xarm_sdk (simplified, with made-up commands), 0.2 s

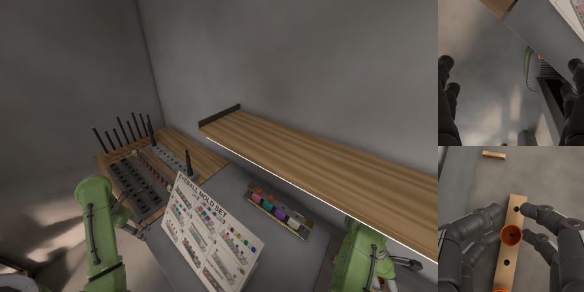R 304 -536 82, -27 -52 -81, -89 46 0, 20, tips 19 -18 146, 18 18 146, -18 20 147, -18 -20 147. L 369 379 137, 0 0 -100, 0 -100 0, 126, tips 18 74 147, 18 -74 147, -18 -74 147, -18 74 147. Base. Camera 119 6 746, 80 6 -59, 7 -100 0
right.set_servo_cartesian([304.2, -535.5, 81.7, -179.8, -35.9, -117.4])
right.set_gripper_position(135)
right.move_thumb(18.7, -17.9, 146.5)
right.move_index(18.4, 18.2, 146.3)
right.move_middle(-18.4, 19.9, 147.4)
right.move_ring(-18.4, -20.1, 147.1)
left.set_servo_cartesian([369.5, 379.3, 136.6, 180.0, 0.0, 0.0])
left.set_gripper_position(850)
left.move_thumb(18.4, 74.0, 146.6)
left.move_index(18.4, -74.1, 146.5)
left.move_middle(-18.4, -74.1, 146.5)
left.move_ring(-18.4, 74.1, 146.5)
base.move(0.0, 0.0, 0.0)

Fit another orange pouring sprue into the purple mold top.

right.set_servo_cartesian([304.2, -535.7, 84.7, -179.9, -36.0, -117.4])
right.set_gripper_position(137)
right.move_thumb(18.7, -18.1, 146.5)
right.move_index(18.4, 17.8, 146.2)
right.move_middle(-18.4, 14.9, 145.4)
right.move_ring(-18.4, -15.0, 145.0)
left.set_servo_cartesian([369.5, 379.5, 136.6, 180.0, 0.0, 0.0])
base.move(0.1, -0.1, 0.0)
